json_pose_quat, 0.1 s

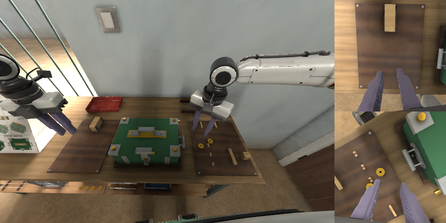R 412 -178 921, 0 1 -100, 69 73 1, 42. L 438 356 952, -1 0 -100, 5 -100 0, 28. Base. Head -6 46. Camera 150 -8 1317, 69 -7 -72, -10 -99 0
{"right": {"position": [0.412, -0.178, 0.921], "rotation": [0.002, -0.370, -0.929, -0.006], "gripper": 0.042}, "left": {"position": [0.438, 0.356, 0.952], "rotation": [0.000, 1.000, 0.023, -0.003], "gripper": 0.028}, "base": [0.000, 0.000, 0.000], "head": [-0.101, 0.799]}

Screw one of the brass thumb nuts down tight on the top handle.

{"right": {"position": [0.410, -0.229, 0.885], "rotation": [0.001, -0.272, -0.962, -0.002]}, "left": {"rotation": [-0.001, 1.000, 0.023, -0.003]}}
